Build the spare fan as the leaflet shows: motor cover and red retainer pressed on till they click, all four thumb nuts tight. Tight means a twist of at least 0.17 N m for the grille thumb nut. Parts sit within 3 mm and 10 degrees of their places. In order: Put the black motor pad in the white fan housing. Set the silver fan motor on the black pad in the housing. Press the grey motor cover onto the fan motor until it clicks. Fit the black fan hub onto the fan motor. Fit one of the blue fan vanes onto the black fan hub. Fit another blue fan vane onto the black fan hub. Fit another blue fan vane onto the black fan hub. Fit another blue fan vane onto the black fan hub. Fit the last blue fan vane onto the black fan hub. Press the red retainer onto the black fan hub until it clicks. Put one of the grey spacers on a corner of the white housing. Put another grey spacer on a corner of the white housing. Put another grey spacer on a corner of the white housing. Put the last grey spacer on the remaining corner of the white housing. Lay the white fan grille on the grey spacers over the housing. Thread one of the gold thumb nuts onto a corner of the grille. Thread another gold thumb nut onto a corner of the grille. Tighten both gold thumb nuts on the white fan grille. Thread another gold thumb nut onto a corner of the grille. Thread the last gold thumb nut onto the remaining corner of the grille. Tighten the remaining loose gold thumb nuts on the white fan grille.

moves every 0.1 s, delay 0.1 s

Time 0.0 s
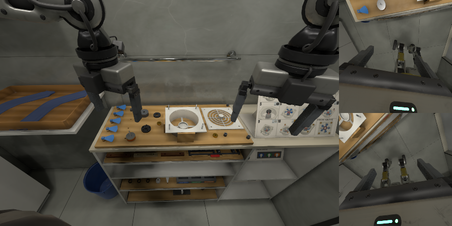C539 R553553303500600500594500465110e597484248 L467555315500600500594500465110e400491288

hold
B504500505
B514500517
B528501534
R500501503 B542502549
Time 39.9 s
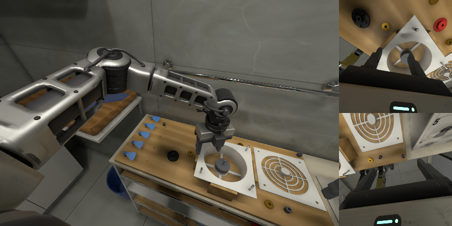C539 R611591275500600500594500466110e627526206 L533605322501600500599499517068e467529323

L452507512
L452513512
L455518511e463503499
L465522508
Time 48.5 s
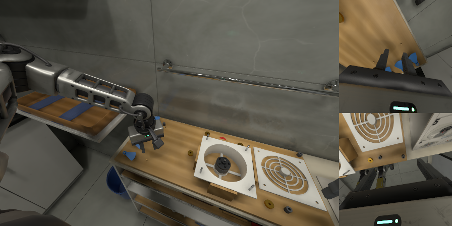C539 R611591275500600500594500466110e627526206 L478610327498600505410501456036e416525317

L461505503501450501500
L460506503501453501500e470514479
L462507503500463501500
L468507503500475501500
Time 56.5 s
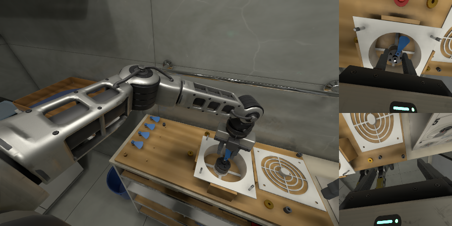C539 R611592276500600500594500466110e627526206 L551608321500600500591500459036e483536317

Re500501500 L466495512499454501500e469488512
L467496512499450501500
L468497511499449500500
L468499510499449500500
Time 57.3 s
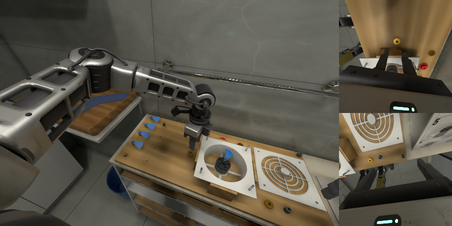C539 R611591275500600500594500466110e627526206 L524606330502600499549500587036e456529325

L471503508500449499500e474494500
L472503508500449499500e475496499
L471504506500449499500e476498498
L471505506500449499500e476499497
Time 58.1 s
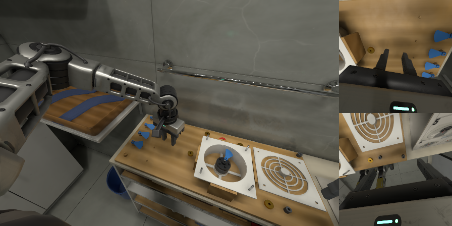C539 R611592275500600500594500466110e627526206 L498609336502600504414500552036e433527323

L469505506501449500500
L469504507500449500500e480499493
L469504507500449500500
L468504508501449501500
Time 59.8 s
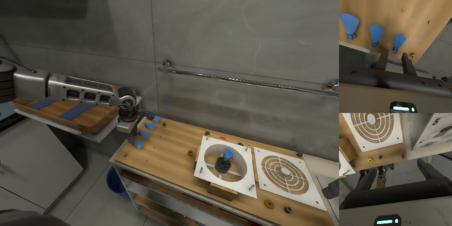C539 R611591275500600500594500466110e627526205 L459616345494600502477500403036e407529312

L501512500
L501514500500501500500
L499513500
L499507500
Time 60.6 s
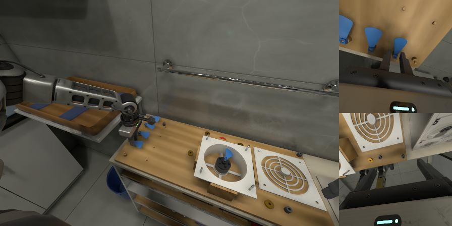C539 R611591275500600500594500466110e627526206 L459622345493600502476500403024e408531313

hold
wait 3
L500497500
L500493500
L500488500
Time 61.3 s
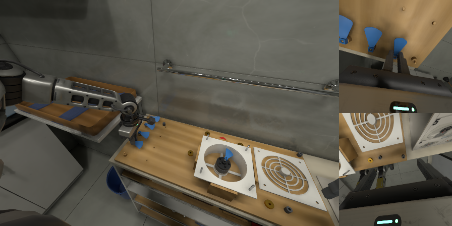C539 R611591275500600500594500466110e627526205 L459621345493600502476500403013e408531313

L502486500500502501500
L516488496500513500500
L531491490500525500500
L539492487500537500500
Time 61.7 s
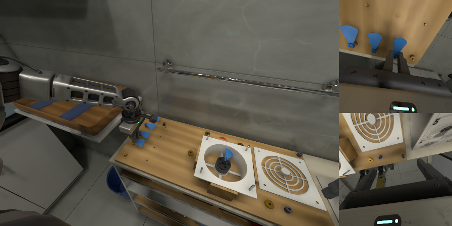C539 R612591275500600500594500466110e627526205 L464616343493600503463500407013e409530313

L542493486499545499500e525493513
L541494486499549499500
L539494487499549499500
L538494488498549499500
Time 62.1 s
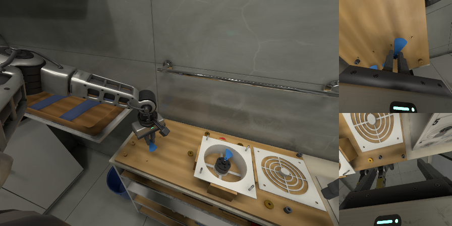C539 R611591275500600500594500466110e627526206 L482613337497600505413500452013e419528318

L537493488498549499500
L536493488499550500500e528496508
L535493488499550500500e529495507
L535492488499549500500e527495505
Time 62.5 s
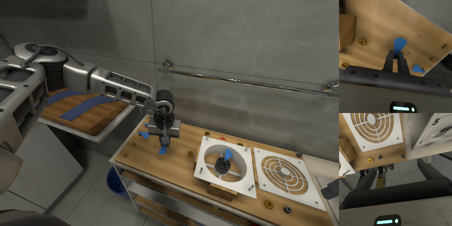C539 R612592275500600500594500466110e627527206 L498611332500600504403499524013e430527322

L534491489499549500500
L534490489499549500500
L534490489499549500500
L535490489500550500500
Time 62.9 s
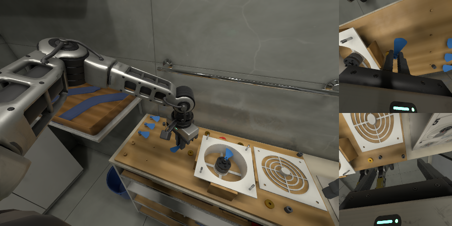C539 R611591275500600500594500466110e627526205 L513605327502600501445500583013e443525324

L536489490500550501500
L537491491500549501500e536499498
L539494491500549501500
L541500492500550500500
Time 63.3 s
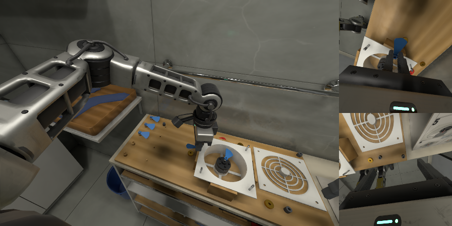C539 R611591275500600500594500466110e627527206 L529602323501600500516500599013e457526324

L542507493501548500500
L536514494501537500500
L527518496501525500500
L515515499501513500500
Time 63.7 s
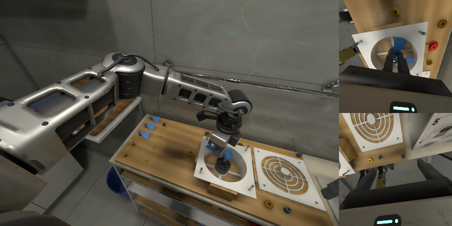C539 R611592275500600500594500466110e627526206 L545606320500600500571500570013e474531320

L505508500
L500503500
hold
hold
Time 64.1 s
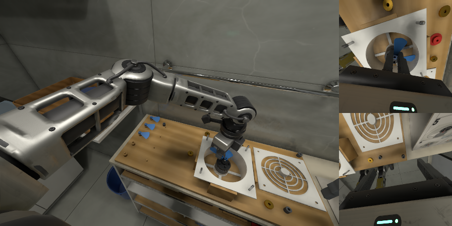C539 R611592275500600500594500466110e627526206 L548609320500600500576500565013e479534319

hold
L500501501
L499502501
L499505500
L500507500
L501507500
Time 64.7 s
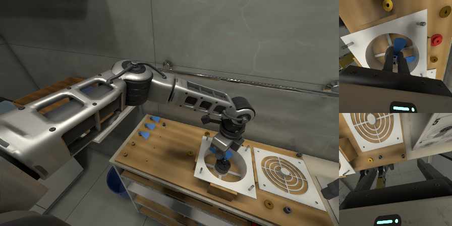C539 R611592275500600500594500466110e627526206 L548611320500600500576500565013e479535319

L500507500
L500504500
hold
hold
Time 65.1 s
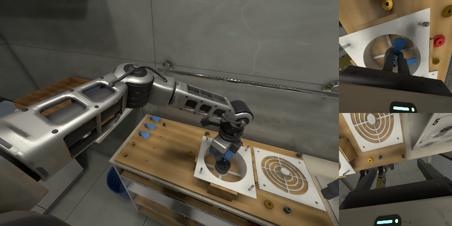C539 R612592275500600500594500466110e627526206 L548613320500600500576500565013e479536319

L500501500500500500510
L500501500500500500505
hold
hold
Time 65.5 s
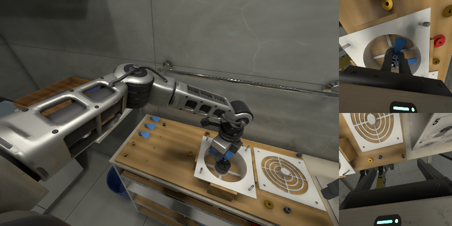C539 R611592275500600500594500466110e627526206 L548613320500600500576500565018e479536318

L500496500
L500489500
L492486504499493500518
L479487510499481500500
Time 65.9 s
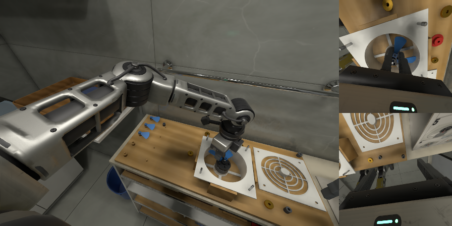C539 R611592275500600500594500466110e627526206 L547610320500600500575500566018e479535319

L468489515500469499500
L463491517500458499500
L462493518499452499500e463487508
L464494518499451499500
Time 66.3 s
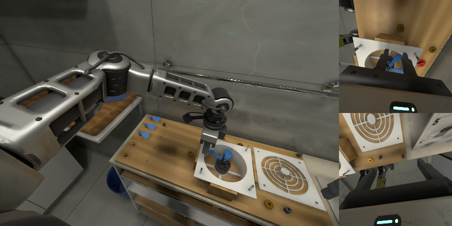C539 R612592275500600500594500466110e627526206 L534606326501600500532500595036e466531323

L466496518500451500500
L467499518500450500500
L468502518500450499500
L468505517500450499500
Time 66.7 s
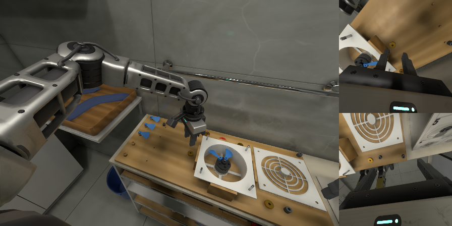C539 R611591275500600500594500466110e627526206 L519604334502600501459500591036e451527325

L468507516501451500500
L468507516501451500500e479498498
L468506516501450500500e479497497
L468506516501450500500e478498496
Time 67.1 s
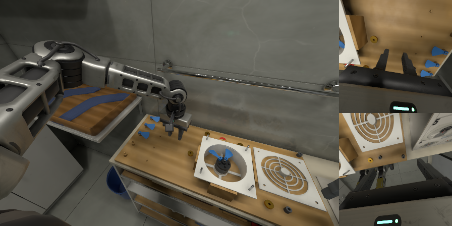C539 R611591275500600500594500466110e627526206 L505607341502600504408500539036e439526324

L467506516501451500500e480499496
L466505517501451500500
L466505517501450500500
L464507516500450501500
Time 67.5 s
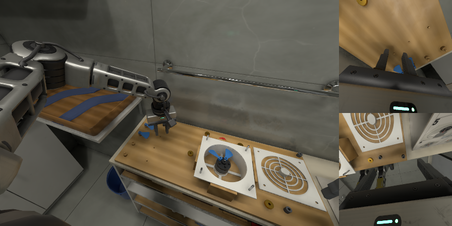C539 R611591275500600500594500466110e627526206 L490610349499600505406501465036e430526322

L463507517500451501500
L461507518501451501500
L462507517501457501500
L465507515500468501500e488501495
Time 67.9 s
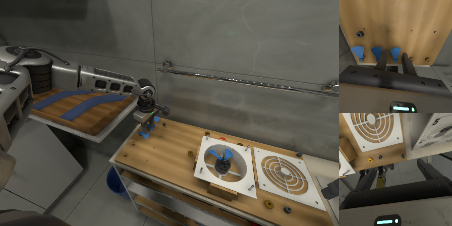C539 R611591275500600500594500466110e627526206 L473613356495600503454500411036e422528320

L475507511500481501500
L490507506
L498505501500499500500
L500502500
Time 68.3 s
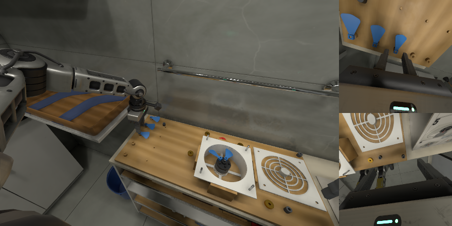C539 R611591275500600500594500466110e627526206 L465616360493600501477500403036e419529318

hold
hold
L501507499501500501488
L502513498501501502500
L501515498
